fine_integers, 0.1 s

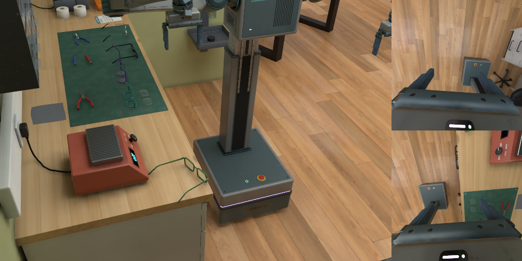R 352 -456 332, 0 0 -100, 0 -100 0, 110. L 450 378 234, 0 0 -100, 0 -100 0, 110. Camera 1662 -838 1004, -75 25 -62, 31 95 1
35190,-45635,33173,31406,11,-19,11000,45040,37776,23437,-31409,-2,14,11000

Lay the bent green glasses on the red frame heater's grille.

35154,-45622,33176,31406,11,-19,11000,45083,37765,23446,-31409,-2,14,11000
